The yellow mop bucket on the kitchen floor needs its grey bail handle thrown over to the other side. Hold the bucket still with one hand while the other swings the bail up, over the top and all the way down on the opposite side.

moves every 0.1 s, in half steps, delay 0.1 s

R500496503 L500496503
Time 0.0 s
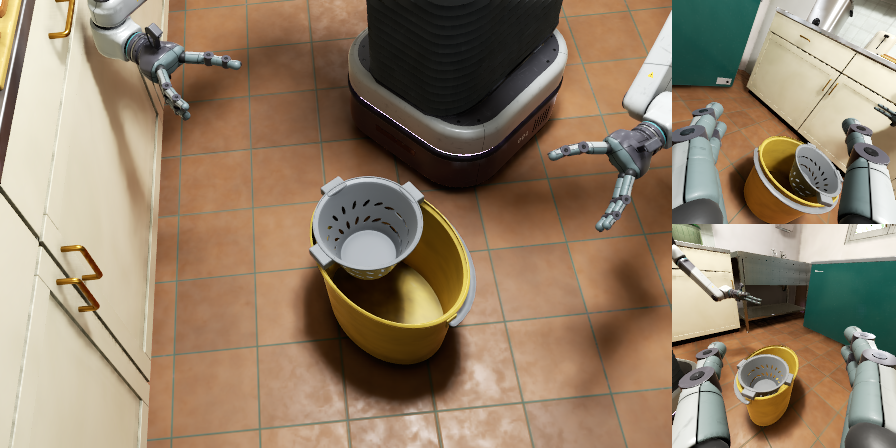C558 R429751485583507444445489417126t500425646i512574647m488574647e435729596 L595768433420507441444456570126t500575645i512426647m488426647e663697533

R500508503e511516488 L500504503
R501526501501500499500e526548480 L500520503501500499500e502504477
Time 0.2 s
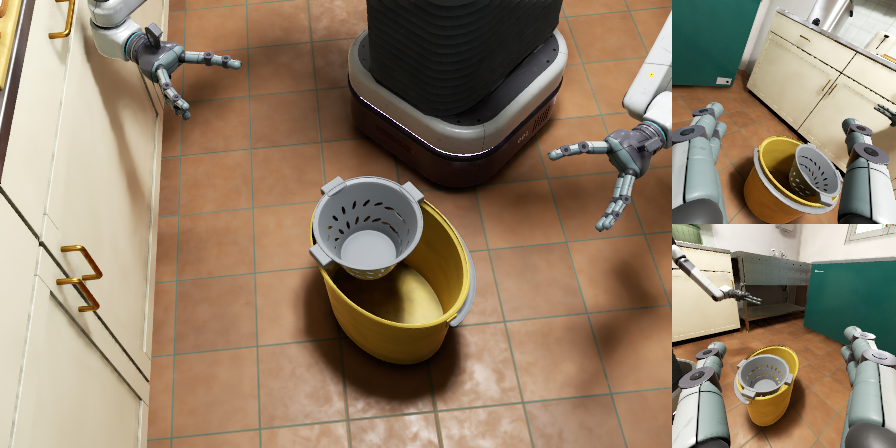C558 R428751485583507444445489417126t500425646i512574647m488574647e436730595 L595768433420507441444456570126t500575645i512426647m488426647e663697533

R503538503e530574478 L501534501e501506469
R500528500e525574484 L499528499e497510473
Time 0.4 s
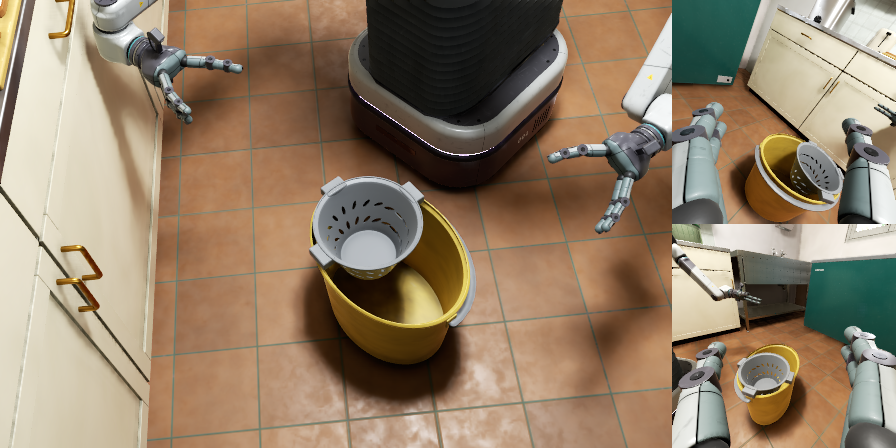C558 R429755485583507444445491417126t500425646i512574647m488574647e438734594 L595771434420508441444456570126t500575645i512426647m488426647e663697532

R499504501499500501500e519548485 L499508499499500501500e499506483
R500488503497500503500e512518487 L499494501497500503500e501500490
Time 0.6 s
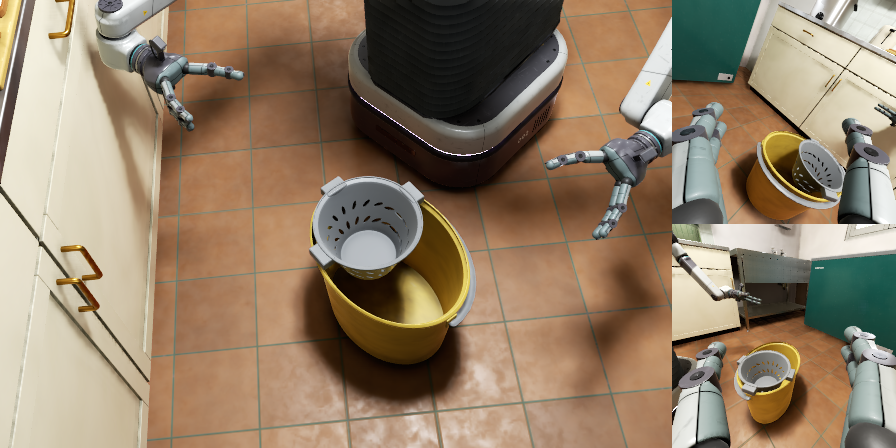C558 R429758485583507444445491417126t500425646i512574647m488574647e441742593 L595775433420508441444456570126t500575645i512426647m488426647e663698529

hold
R503496503
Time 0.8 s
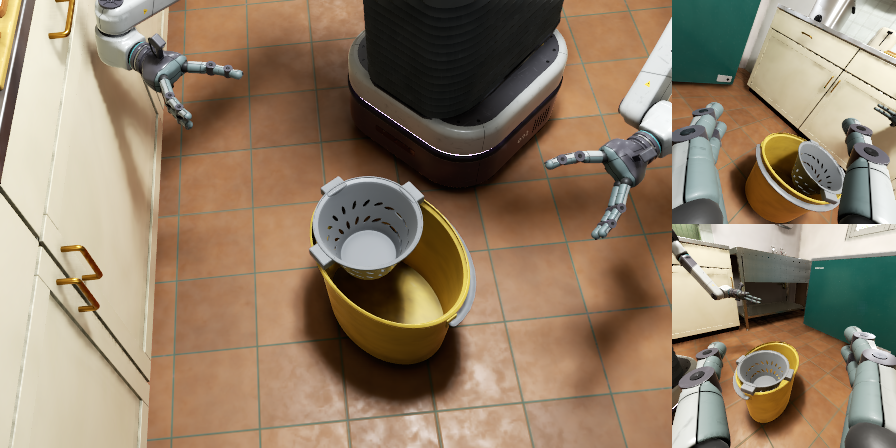C558 R429756485583508444445489417126t500425646i512574647m488574647e443745592 L595774433420507441444456570126t500575645i512426647m488426647e663698528

R501500501
hold
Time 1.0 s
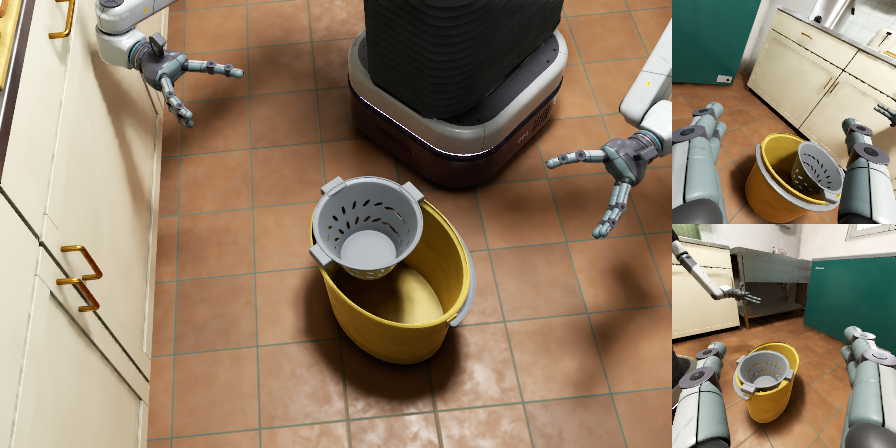C558 R429757485583508444445489417126t500425646i512574647m488574647e443745592 L595774433420507441444456570126t500575645i512426647m488426647e663698528

Re489492501 L499496501
Re472484513
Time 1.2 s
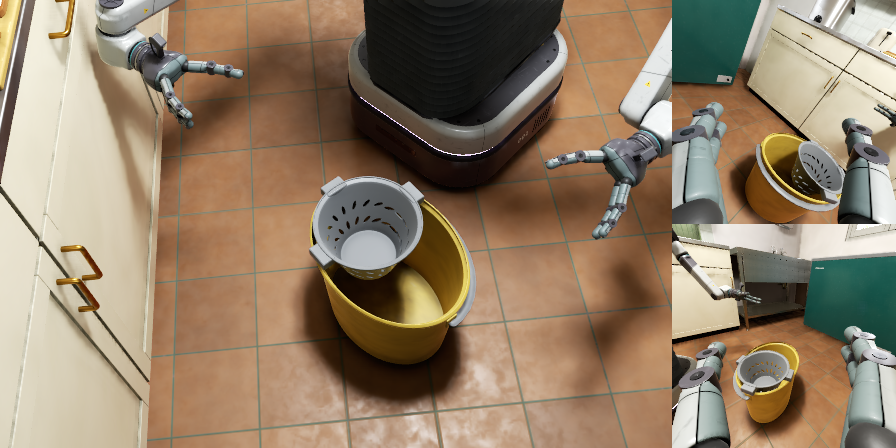C558 R429757485583507444445489417126t500425646i512574647m488574647e443745592 L595774433420507441444456570126t500575645i512426647m488426647e663698528

Re460478521
Re456476522
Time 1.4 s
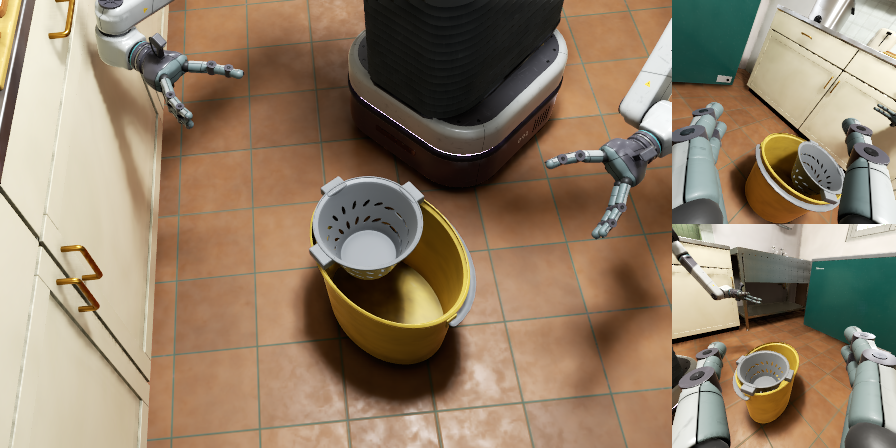C558 R429757485583508444445489417126t500425646i512574647m488574647e440744593 L595774433420507441444456570126t500575645i512426647m488426647e663698528

Re457472518
Rt500501500i500499500m500499500e460470515 Lt500499500i500501500m500501500
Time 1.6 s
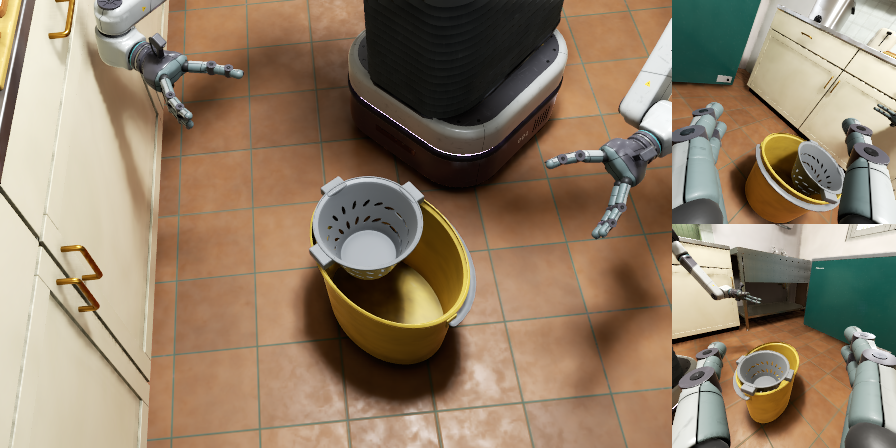C558 R429757485583507444445489417126t500425646i512574647m488574647e436741596 L595774433420507441444456570126t500575645i512426647m488426647e663698528

R510500504499500504500t500506500i500494500m500494500e473482519 L491498498500502492500t500493500i500507500m500507500
R526508507499502510500t500512500i500488500m500488500e494500524 L480502490499506483500t500488500i500512500m500512500
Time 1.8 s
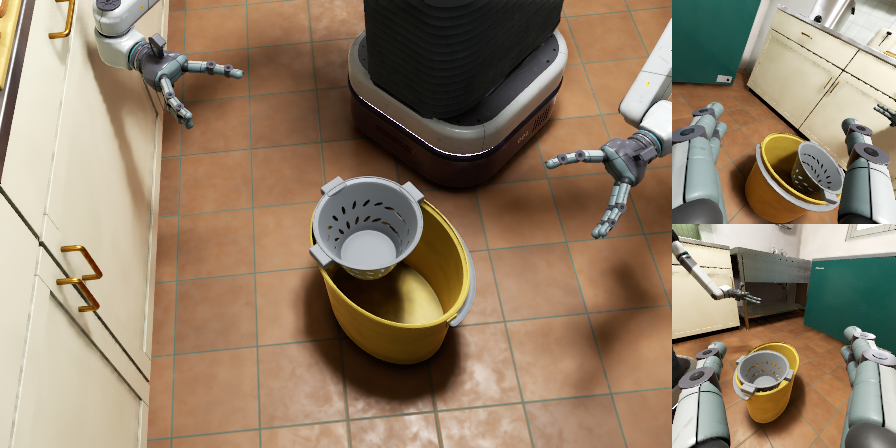C558 R429757485583508444445489417126t500427646i512571647m488571647e430738600 L594774433420509441444457571126t500573646i512428647m488428647e663697528

R547516510500504518500t500511500i500489500m500489500 L462506479501510474500t500489500i500511500m500511500
R564522512498504523500t500509499i500490499m500490499 L446510473501512469500t500491500i500511500m500511500
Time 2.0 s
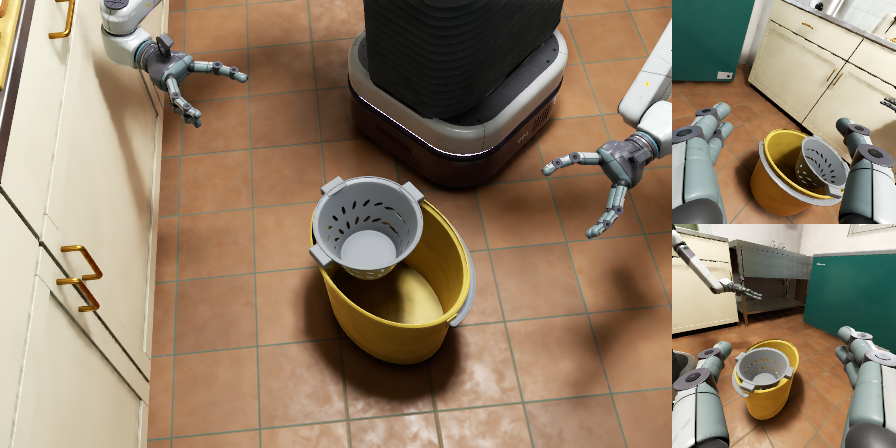C558 R434759486581514443445485418110t500436646i512563647m488563647e431739605 L590775431419516444443462573110t500564646i512437647m488437647e663696525

R573530514500504524500t500507500i500489500m500489500 L439516472501512466500t500493500i500511500m500511500
R577530513499504526500t500506500i500490500m500490500 L434514468501512463500t500495500i500511500m500511500
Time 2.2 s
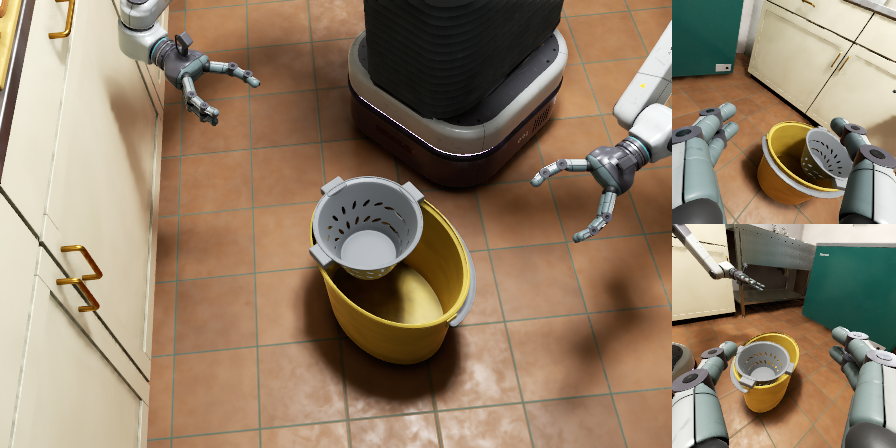C558 R442763487579521442445480419100t500440646i512557647m488557647e433741610 L583778428419526448442469575099t500560646i512443647m488443647e663696520

R576530514499504526500t500506500i500495500m500495500 L436514467501512463500t500495500i500511500m500511500
R574530513499504526500t500507500i500496500m500496500 L439516469501514463500t500494500i500511500m500511500
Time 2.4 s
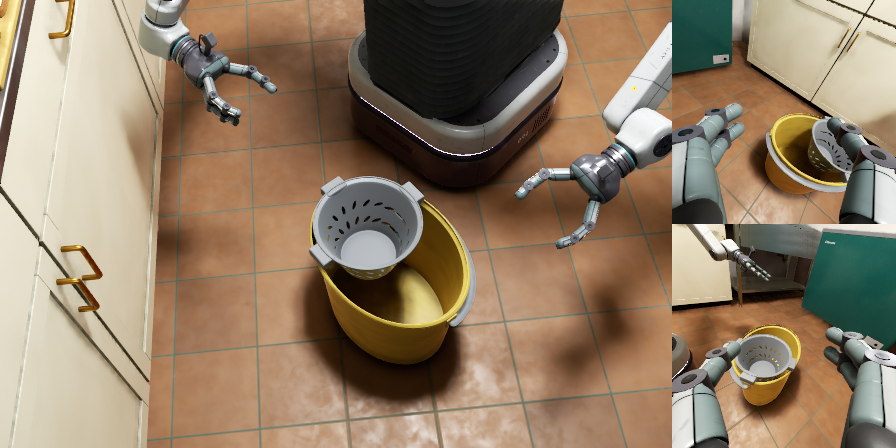C558 R448766488576526441446475419092t500443646i512552647m488552647e434742613 L578779425420535451442475577092t500557646i512448647m488448647e663696518

R574532513499504526500t500497500i500498500m500498500 L436518470502514464500t500492500i500511500m500511500
R576532511499504526500t500496500i500500499m500500499 L436520470502512464500t500491500i500512500m500512500
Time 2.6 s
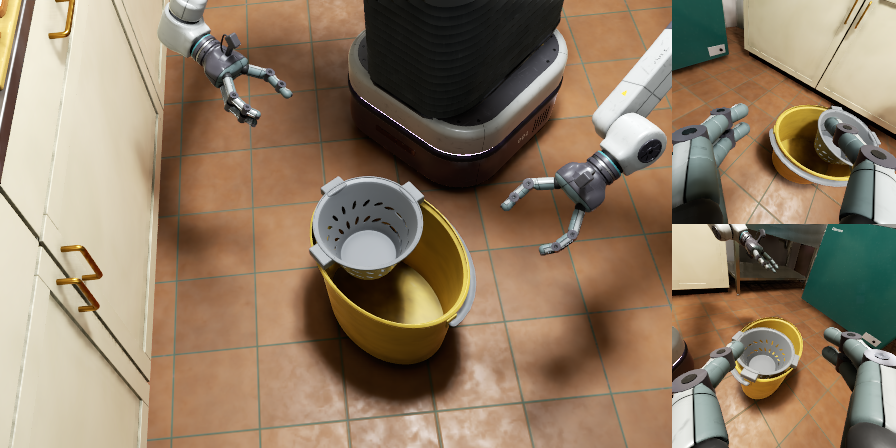C558 R456769489573533440448470420087t500447646i512551647m488551647e436743617 L571782422423546455443483580082t500554646i512455647m488455647e662696511

R574534513499504526500t500502500i500499500m500499500 L436520470501512463500t500491500i500512500m500512500
R573534511499504526500i500498500m500498500 L437522471501512463500t500491500i500512500m500512500
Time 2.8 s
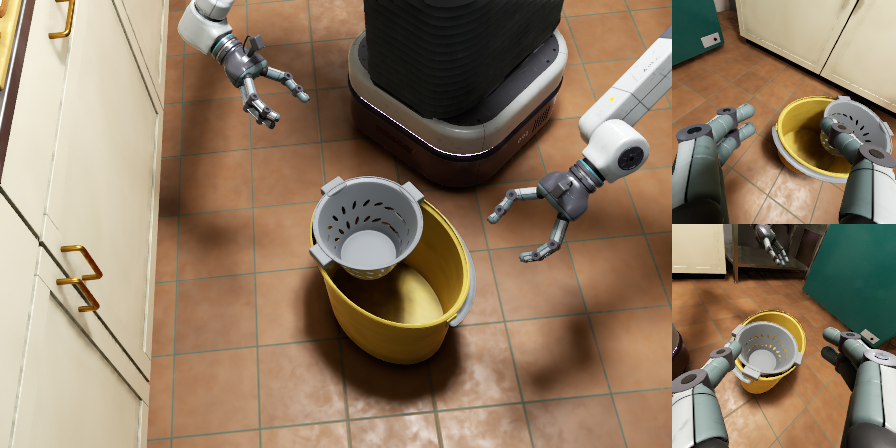C558 R464773490568540439450465421091t500443646i512550646m488550646e438745621 L564785418428556459445490583070t500548646i512462647m488462647e660697503

R574538510499504526500t500503499i500499500m500499500 L436524470502512464500t500491500i500505500m500505500
R573538509500504524500t500502500i500499500m500499500 L440524471502512464500t500491500i500505500m500505500
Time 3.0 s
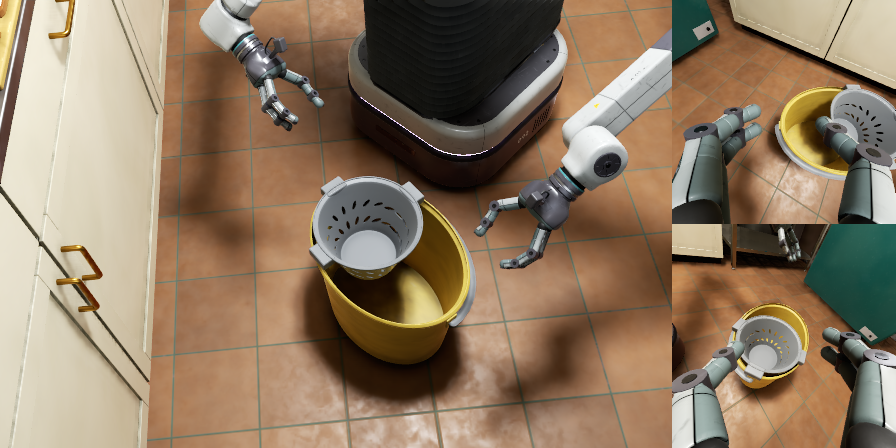C558 R474779491562548437453459422085t500447646i512549647m488549647e441747624 L556789414436567463449498586056t500542646i512469647m488469647e655696488

R558530507498504520500t500502500i500501500m500501500 L452518476501510472500t500489500
R536518505498502514500 L471512485500506482500t500498499i500503499m500503499e458476427
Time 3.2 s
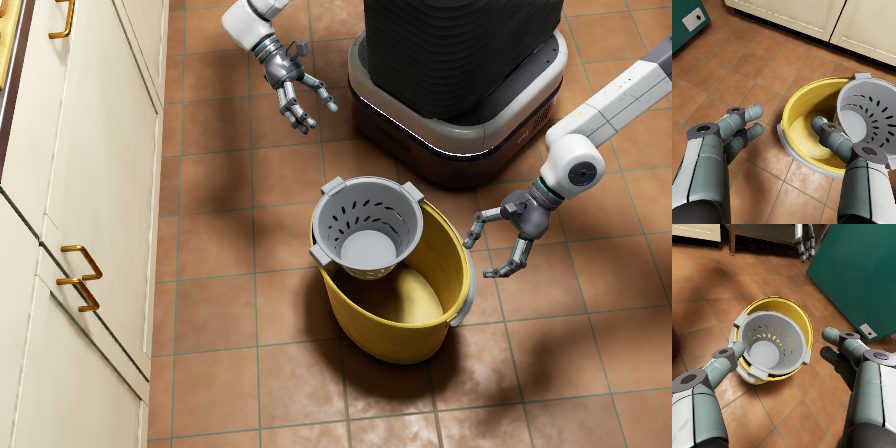C558 R481783492557552437455455423085t500448646i512549647m488549647e445749625 L550792411442574466453503588048t500536646i512471647m488471647e649695478

R522512506499502510500 L481508494501504487500t500499500i500501500m500501500e466476445
R522510506500502508500 L483506495501504487500t500496500e468480452
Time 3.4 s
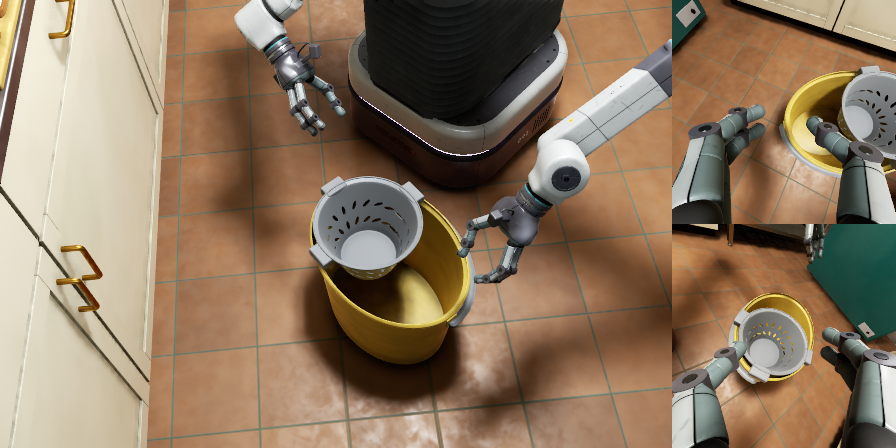C558 R483785492555554436456453423084t500449646i512550647m488550647e447750626 L548793410446577467454505589046t500535646i512472646m488472646e646692472

R521510503499502507500 L485502492499504489500t500495499i500503499m500503499e471484461
R521512503499500507500 L487504491499504489500t500499500i500500499m500500499e474494469
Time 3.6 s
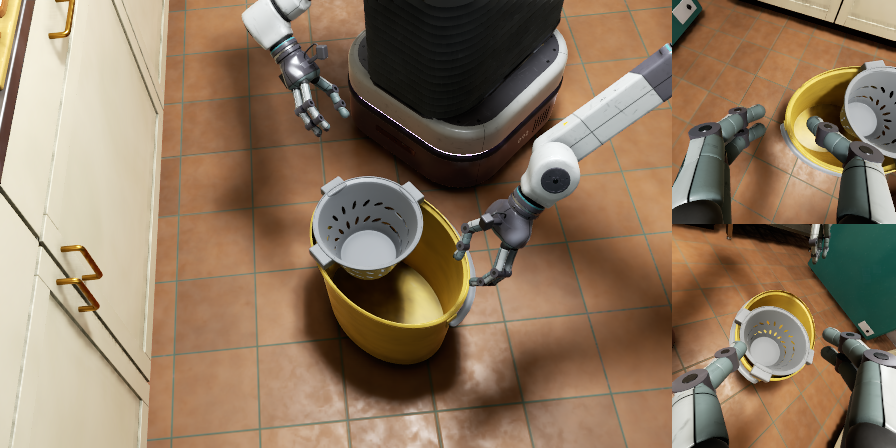C558 R485786492553555436457452423084t500449646i512550647m488550647e448750626 L547794410448579468455507589044t500533646i512472647m488472647e644691470

R521512503500500508500 L487504491499504489500t500499500
R529518504499502510500 L482508490499506486500t500498500i500498500m500498500
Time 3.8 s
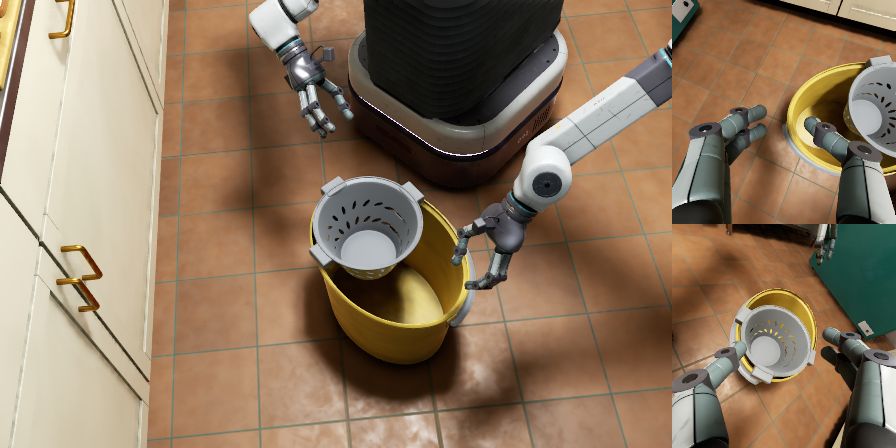C558 R487787492552557436458451423084t500449646i512550647m488550647e449751626 L545795408451581468457509590042t500532645i512473646m488473646e642691467

R537524504499504513500 L472514489500506482500i500499501m500499501
R537526504501504514500 L467518489502508480500
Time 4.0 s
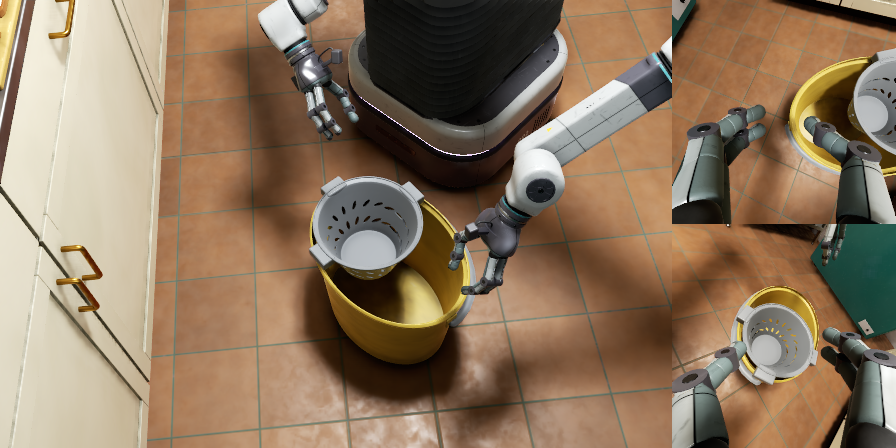C558 R492791493548559435460449424084t500449646i512550647m488550647e454754627 L542798406456585469460512591041t500530645i512472646m488472646e639697465

R541532502499502516500 L462526485503510476500
R553544504498502523500 L455534478503510470500
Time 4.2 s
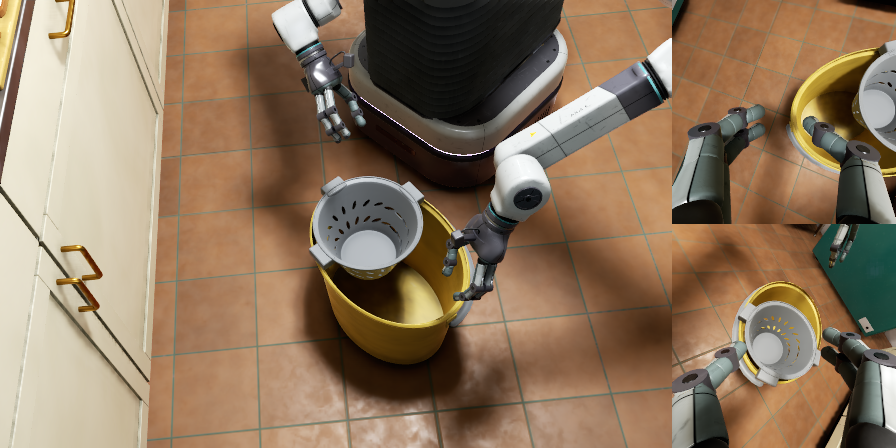C558 R494793493545561435462447424084t500449646i512550647m488550647e456754626 L540800405461587471463514592041t500530645i512471647m488471647e637701465

R558554501499504526500 L451544477501512466500
R555558498499506526500 L455550478499514465500
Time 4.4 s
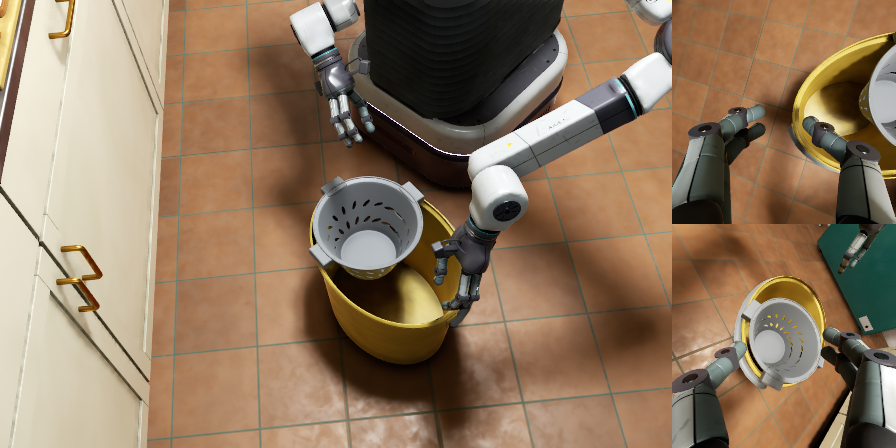C558 R500799493539565434466444425084t500449646i512550647m488550647e463757626 L535805403470592474469517594041t500529645i512471647m488471647e631711465

R547560496499506526500 L463552481499512465500
R535558494499504526500e557510484 L472550486499512465500
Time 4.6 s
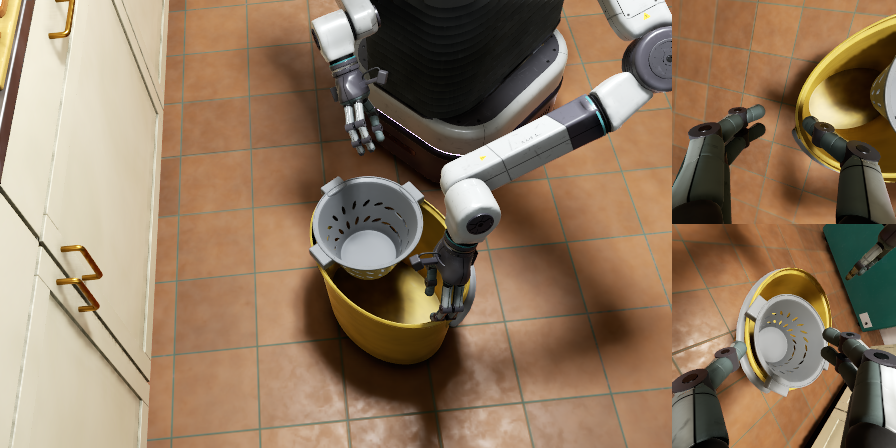C558 R506806492531568434470441425084t500449646i512550647m488550647e471759626 L530811400481595475477520595041t500529645i512471647m488471647e621721464

R524550494498504523500e529504480 L484542491501512466500
R512536495498504520500e507502480 L491530495500510470500
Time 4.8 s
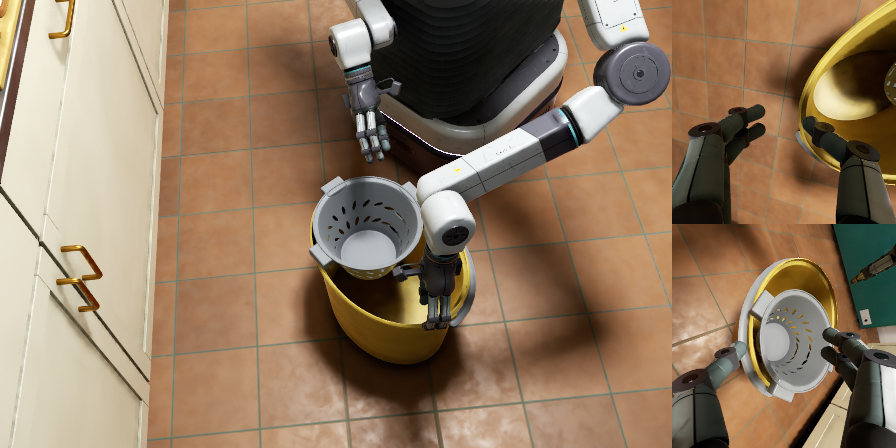C558 R509813491522571433475437426084t500449646i512550647m488550647e479760624 L528818399495597476486523596041t500529645i512471647m488471647e607729463

R505522497499502516500e499502483 L497518497499506480500
R501508499e498502490
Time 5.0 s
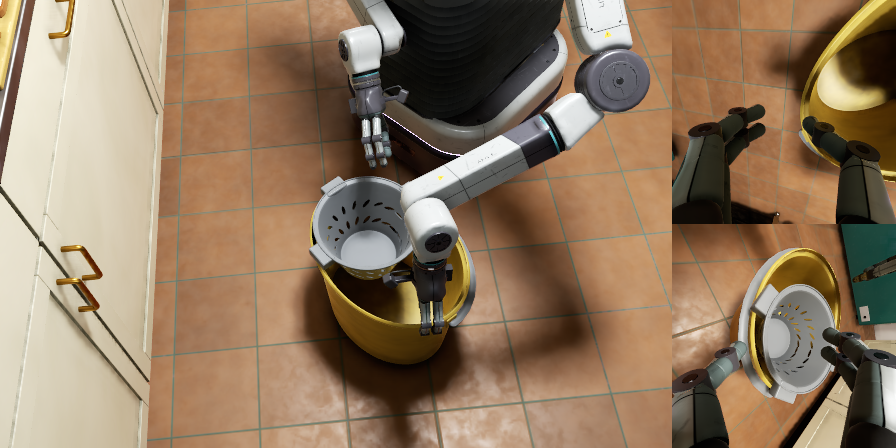C558 R510816491518572433478436426084t500449646i512550647m488550647e479760623 L527820398501597476490524597041t500529645i512471647m488471647e603730462

Re498500496 L501498501
hold
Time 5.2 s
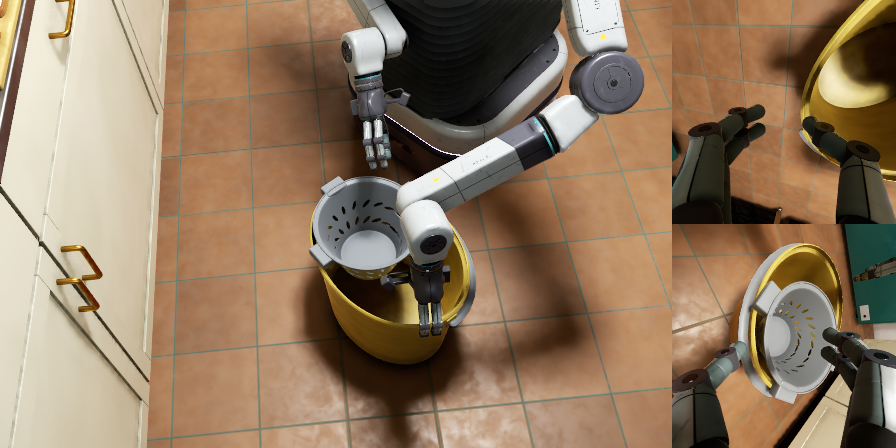C558 R510817490517572433479436426084t500449646i512550647m488550647e479760622 L528821398503597476490524597041t500529645i512471647m488471647e601731462

hold
hold
L501496501
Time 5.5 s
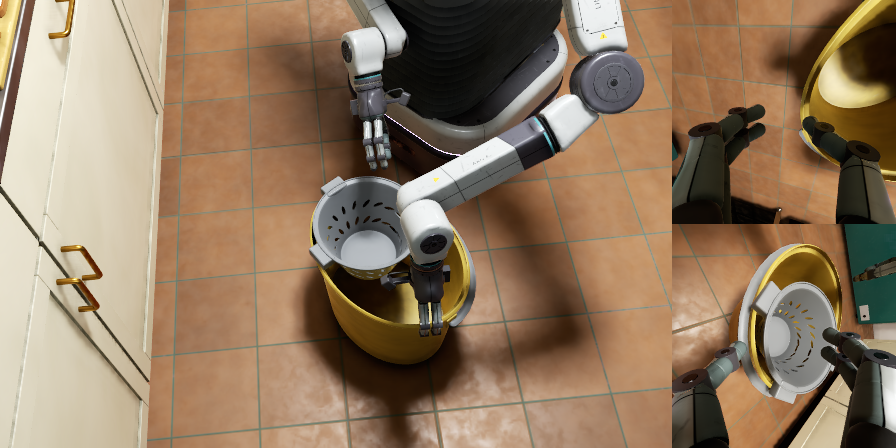C558 R510817490517572433479436426084t500449646i512550647m488550647e479760622 L528821398503597476490524597041t500529645i512471647m488471647e601731462

R499494501 L501492501
hold
hold
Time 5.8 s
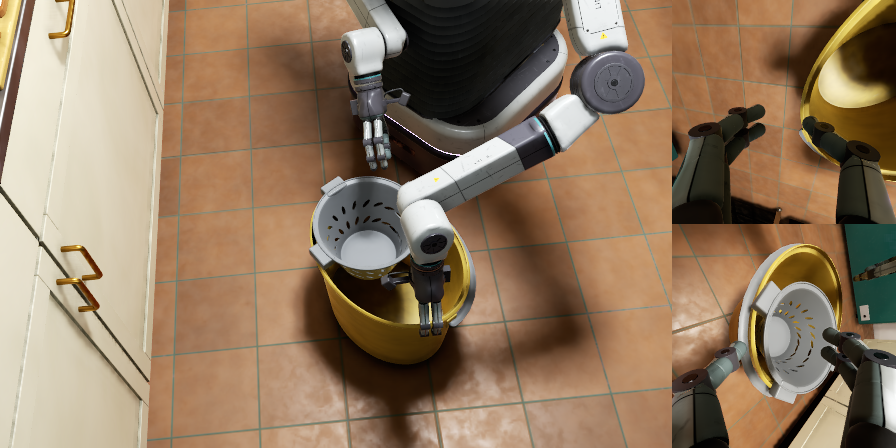C558 R510817490517572433479436426084t500449646i512550647m488550647e479760622 L528821398503597476490524597041t500529645i512471647m488471647e602730462

hold
R500526500t500505500i500494500m500494500 L498530511t500495500i500505500m500505500
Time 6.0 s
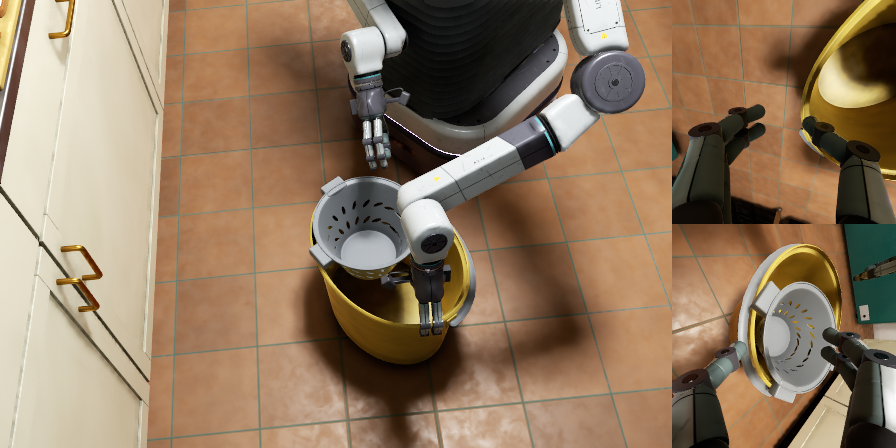C558 R510816490517572433479436426084t500449646i512550647m488550647e479760622 L528821398503597476490524597041t500529645i512471647m488471647e602730462

R499554499t500511500i500489500m500489500 L494562519500502500500
R499570499500502500500t500511500i500488500m500488500 L494580524t500495500i500505500m500505500
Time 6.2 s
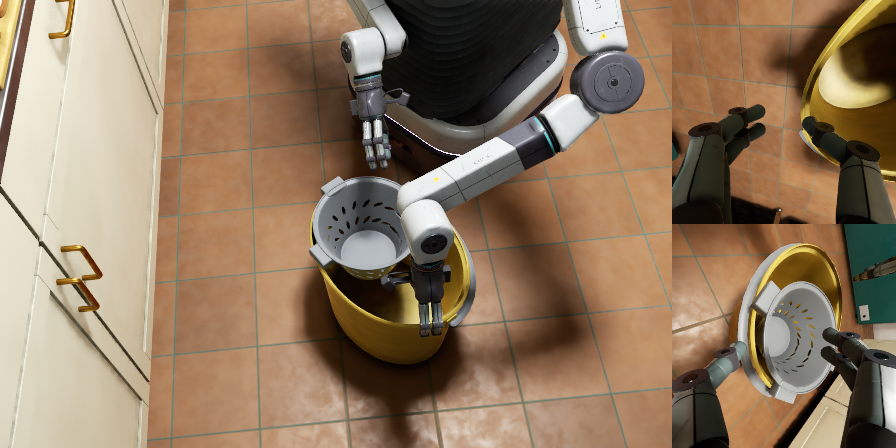C558 R510821490517572433479436426079t500451646i512547647m488547647e480761621 L527826400503597476490524597037t500527645i512473647m488473647e599733464

R497566497t500508500i500495500m500495500 L495572520t500495500i500505500m500505500
R499562499t500505500i500495500m500495500 L498562520t500495500i500505500m500505500
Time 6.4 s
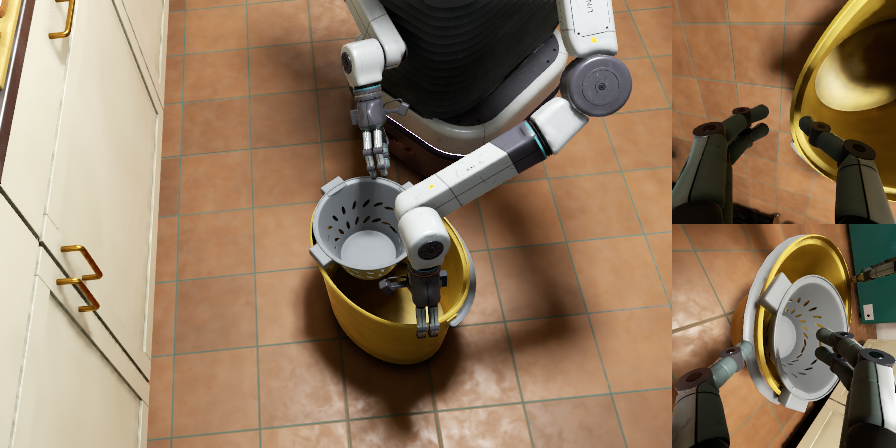C558 R510826490516572433479436426067t500458646i512541647m488541647e482761620 L527832401503597476491524597032t500525645i512476647m488476647e598735465

R499552499i500496500m500496500 L499540513t500495500i500505500m500505500
R501544496 L502518507t500495500i500505500m500505500
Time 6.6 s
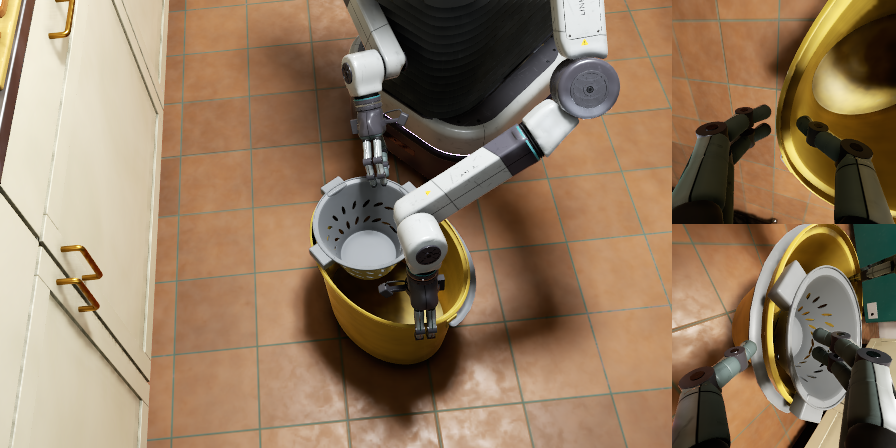C558 R509833490516572432478436426061t500461646i512539647m488539647e484761618 L527840403503597476491524597026t500522645i512479647m488479647e594738467

R498534493t500501500 Lt500495500i500505500m500505500
R494524486 Lt500495500i500505500m500505500
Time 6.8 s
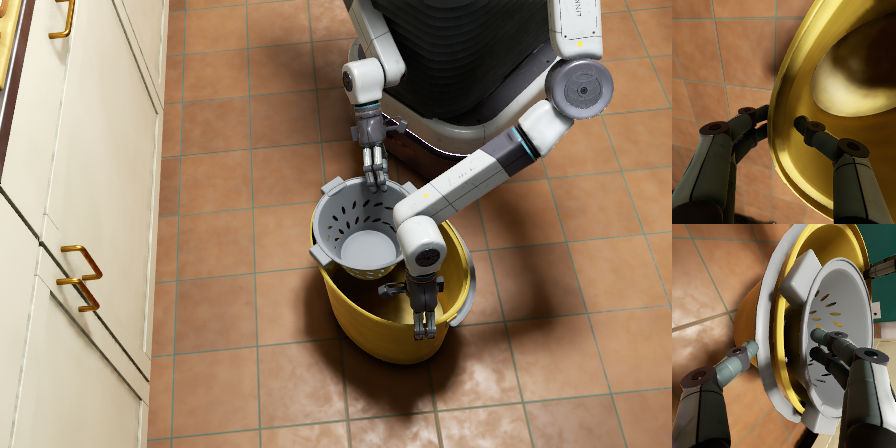C558 R510839489516572433478436426056t500464645i512536647m488536647e485761616 L527843404503597476491524597020t500519645i512481647m488481647e593739468

R493512483 Lt500495500i500506500m500506500
R498502490 L499496501t500495500i500506500m500506500
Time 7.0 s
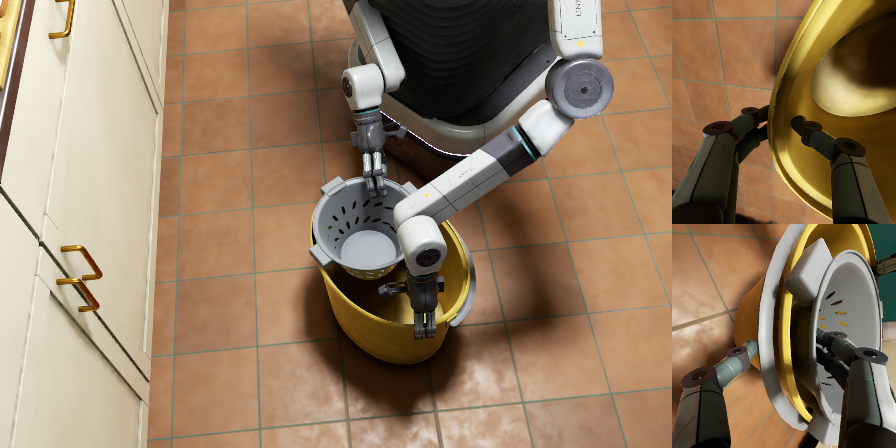C558 R509842487516572433478436426056t500463646i512536647m488536647e486761612 L527843404503597476491524597013t500515645i512485647m488485647e593739468

Lt500495500i500506500m500506500
Lt500501500i500506500m500506500
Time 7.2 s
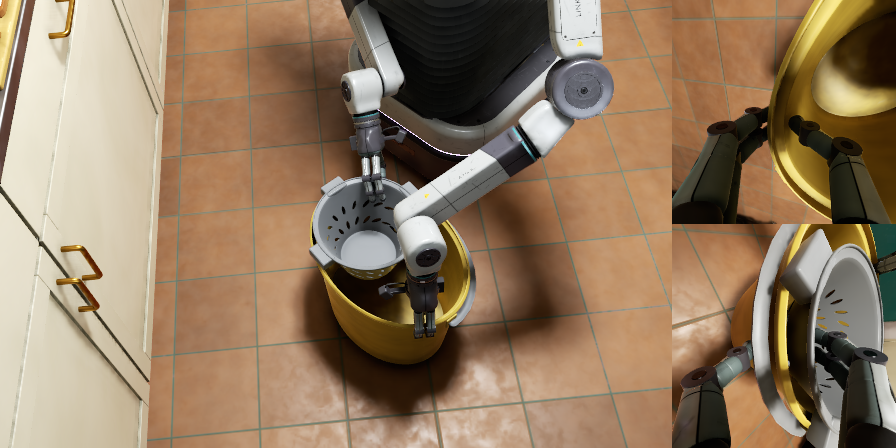C558 R509842486516572432478436427056t500463646i512536647m488536647e486761612 L527843404503597476491524597007t500513646i512489647m488488647e593739468

Li500506500m500501500
R499498501 Lt500497499i500501499m500503499
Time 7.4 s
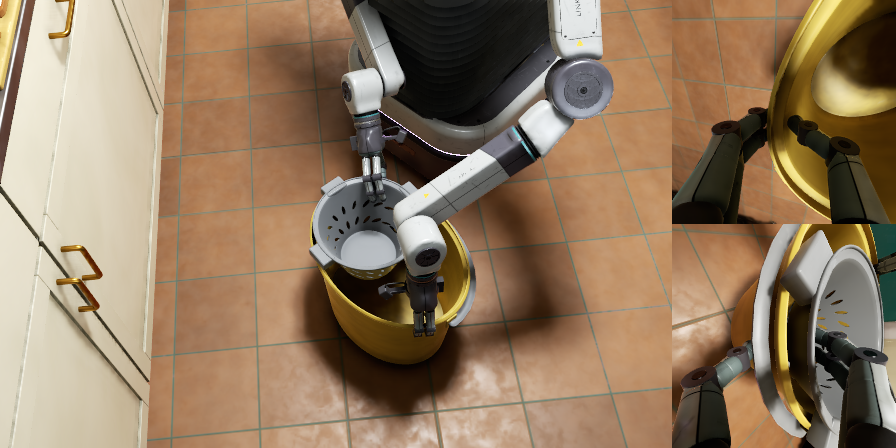C558 R509842486516572432478436427056t500463646i512536647m488536647e486761612 L527843404503597476491524597006t500514646i512491647m488489648e593739468

Lt500492497i500502498m500504497
Lt500491497m500505497
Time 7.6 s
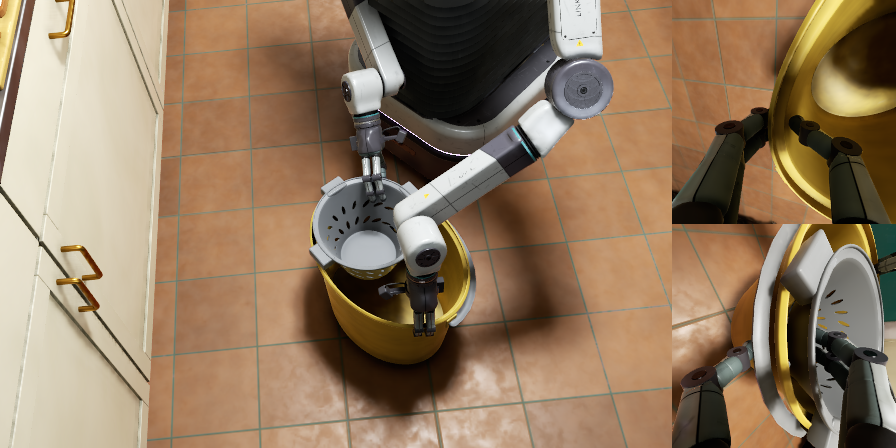C558 R509843486516572432478436426056t500463646i512536647m488536647e486761612 L527843404503597476491524597005t500513646i512492647m488490647e593739468

Li500503499m500505498
Lt500494498i500503499
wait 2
R499488501t500505500i500495500m500495500
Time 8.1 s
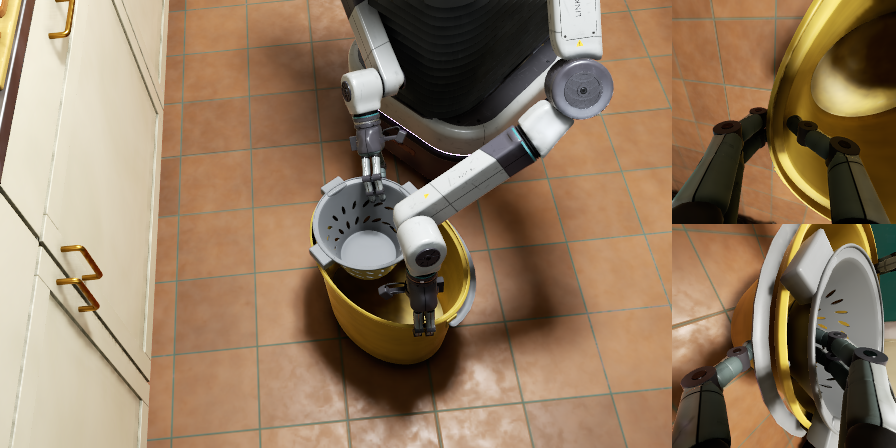C558 R509843486516572432478436426056t500463646i512536647m488536647e486761612 L527843404503597476491524597004t500512645i512492646m488490647e593739468

R497476503500498500500e476498503
R499464504t500501500i500495500m500495500e472498510
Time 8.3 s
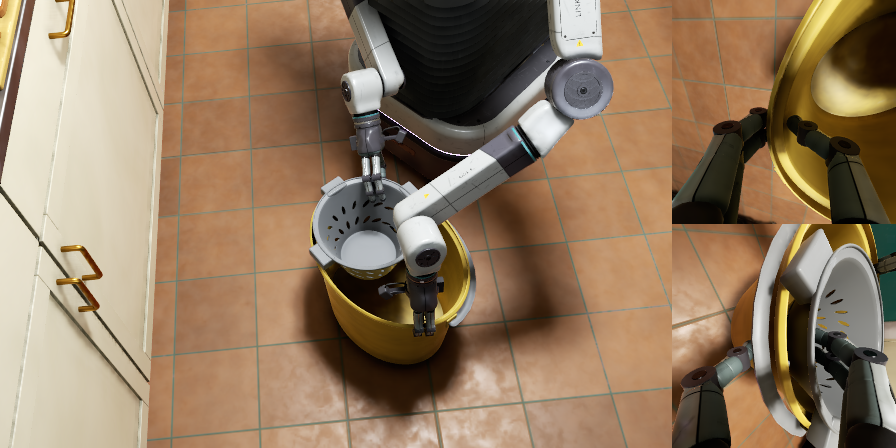C558 R508842486516572432478436426054t500464646i512535647m488535647e486761612 L527843404503597476491524597004t500512645i512492646m488490647e593739468

R500454506t500499500i500495500m500495500e478498513
R502448504i500495500m500495500
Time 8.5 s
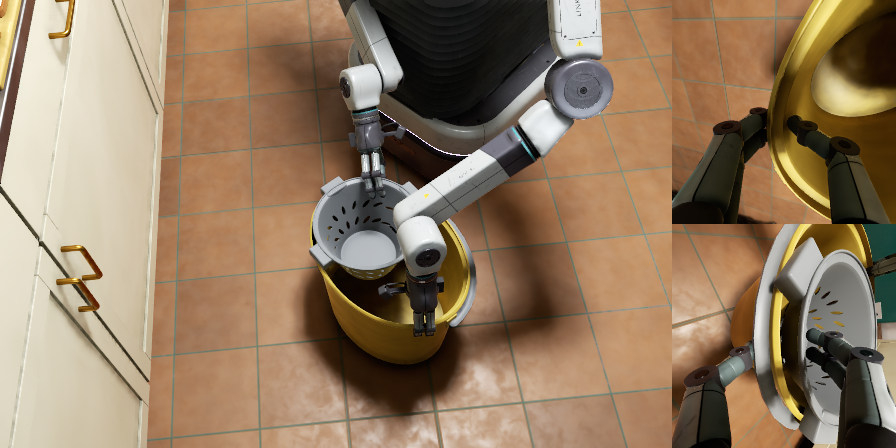C558 R508837487517572433479436426049t500465646i512531647m488531647e482761615 L527843404503597476491524597004t500512645i512492646m488490647e593739468

R500446500i500495500m500495500
R498446496i500495500m500495500
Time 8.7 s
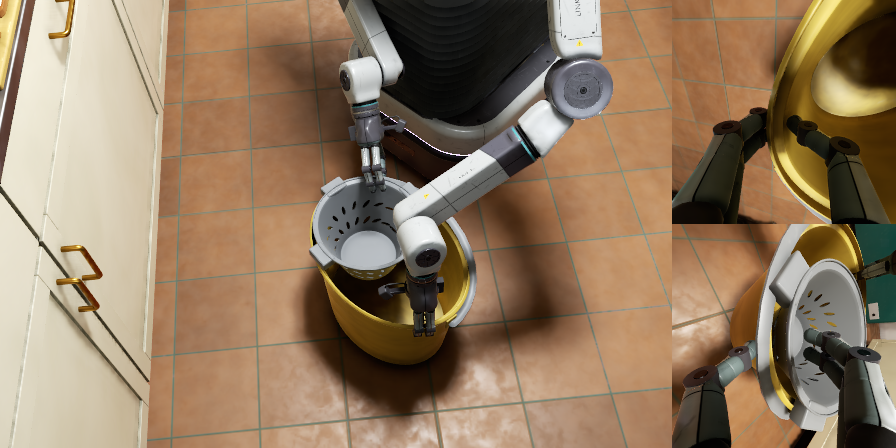C558 R508832487517572433479436426047t500464646i512528647m488528647e481761616 L527843404503597476491524597004t500512645i512492646m488490647e593739468

R498448490i500495500m500495500
R496454480i500495500m500495500
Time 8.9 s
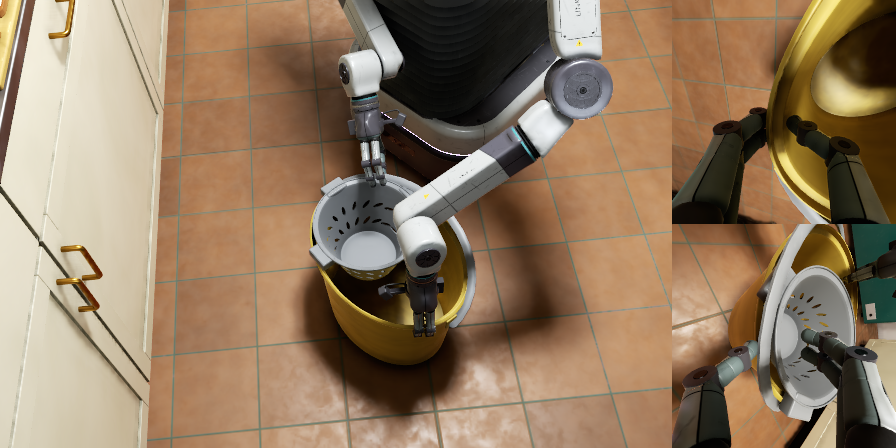C558 R508828487517572433479436426045t500464646i512526647m488526647e480761616 L527843404503597476491524597004t500511645i512492646m488489647e593739468

R490460475i500495500m500495500
R473474479502508491500i500495500m500495500
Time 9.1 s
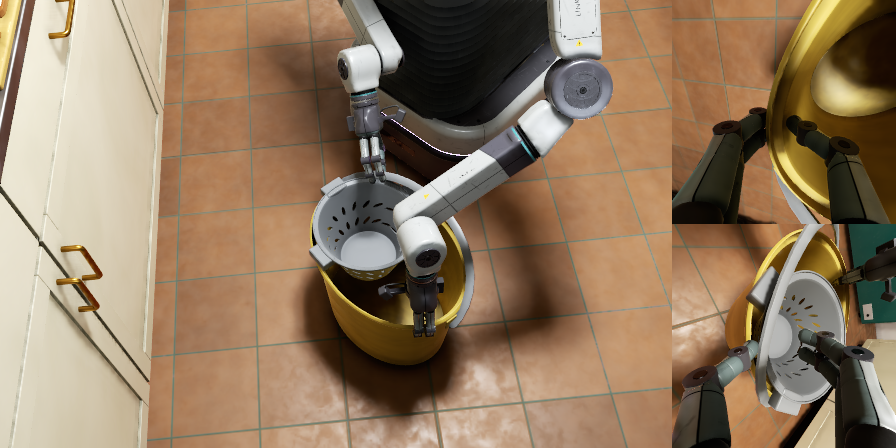C558 R508823485517572433479436426043t500463646i512523647m488523647e479761616 L527843404503597476491524597004t500511645i512491647m488489647e593739468

R458484484505516486500i500495500m500495500
R460490488509518484500i500495500m500495500
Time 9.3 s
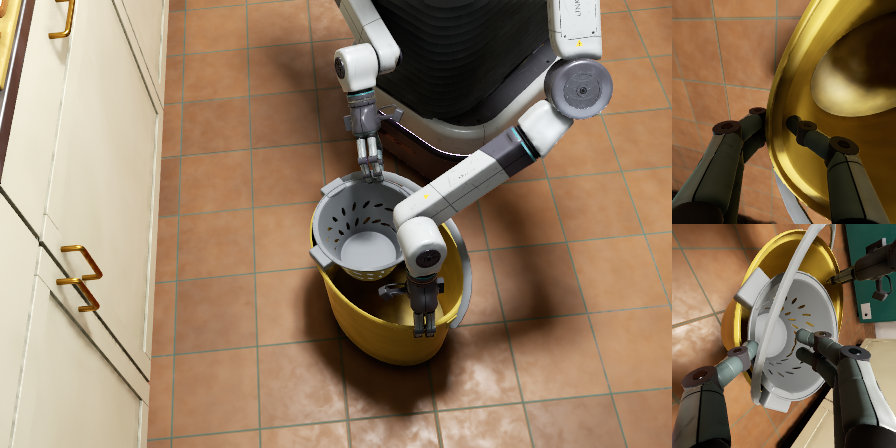C558 R504820482517572433474438426039t500463646i512519647m488519647e477760613 L527843404503597476491524597004t500511645i512491647m488489647e593739468

R470486489509518484500i500495500m500495500
R478486488508518485500i500495500m500495500
